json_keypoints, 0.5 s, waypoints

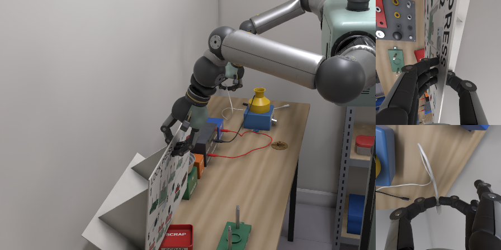R 483 -563 149, 34 -25 -91, 92 27 27, 2, tips 0 -12 129, 23 78 145, 0 7 131, -23 78 145. L 549 418 400, 41 -5 -91, 90 -11 41, 0, tips 0 9 144, 23 -7 146, 0 -7 146, -23 -7 146. Base. Camera 336 1607 1056, 13 -89 -44, -99 -13 -4
{"right": {"points": [442.9, -533.3, 258.3, 473.3, -565.8, 146.3, 493.2, -559.9, 152.1], "thumb": [0.0, -11.9, 128.8], "index": [23.0, 78.2, 144.8], "middle": [0.0, 7.4, 130.6], "ring": [-23.0, 77.7, 144.9]}, "left": {"points": [500.3, 424.7, 509.0, 558.5, 417.4, 403.7, 540.4, 419.6, 395.5], "thumb": [0.0, 9.3, 144.2], "index": [23.0, -6.7, 146.1], "middle": [0.0, -6.7, 145.9], "ring": [-23.0, -6.7, 145.9]}, "base": [0.0, 0.0, 0.000]}

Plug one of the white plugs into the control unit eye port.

{"right": {"points": [444.9, -456.8, 264.4, 477.7, -484.2, 151.8, 493.6, -472.0, 155.3], "thumb": [0.0, -6.5, 125.9], "index": [23.0, 78.2, 144.7], "middle": [0.0, -1.6, 125.7], "ring": [-23.0, 78.3, 144.7]}, "left": {"points": [500.0, 424.8, 509.4, 558.6, 417.5, 404.5, 540.6, 419.7, 396.2], "thumb": [0.0, -15.4, 128.5], "index": [23.0, 5.4, 140.3], "middle": [0.0, 5.1, 140.6], "ring": [-23.0, 5.3, 140.3]}}
